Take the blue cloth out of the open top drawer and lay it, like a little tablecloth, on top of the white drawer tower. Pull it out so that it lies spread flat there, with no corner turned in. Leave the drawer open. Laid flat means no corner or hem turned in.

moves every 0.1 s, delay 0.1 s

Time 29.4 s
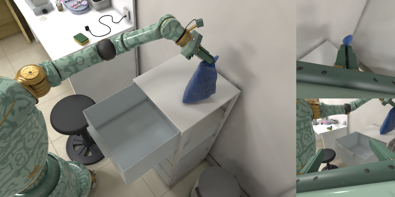C553 R444670289507508599597478495110e377698221 L565657415581551471466500406004e455660438

L485527528500496502500
L486528528501495502500
L486528528501494501500
L486528528501493501500
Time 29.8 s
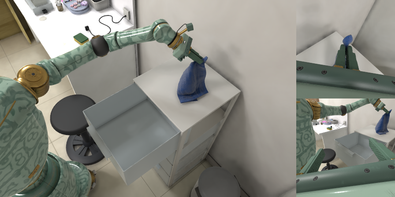C553 R444670289507508599597478495110e377698221 L559669427581553477473500404004e446662448

L487528528500490502500
L488528529500487501500
L488529529500486501500
L488529529500486501500
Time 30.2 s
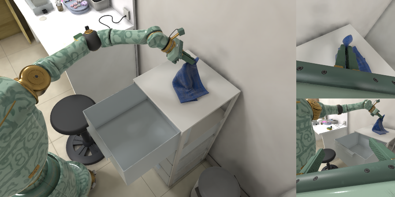C553 R444670289507508599597478495110e377698221 L554682439583555491489500401004e437659455

L488529529500486501500
L487529529500486501500
L487529529500486501500
L488529528500486501500
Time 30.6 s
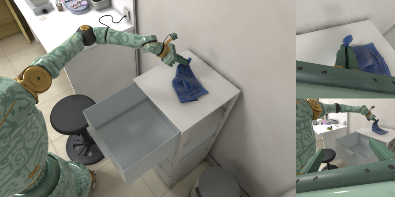C553 R444670289507508599597478495110e377698221 L549694450583556506507500400004e433657458

L488529529500486501500
L488528528500486501500
L489522523500489500500
L492516516500492500500
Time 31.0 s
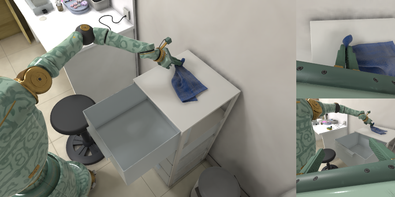C553 R444670289507508599597478495110e377698221 L544707463579557523528500404004e431656458

L495508508500495501500
hold
L500500500
hold
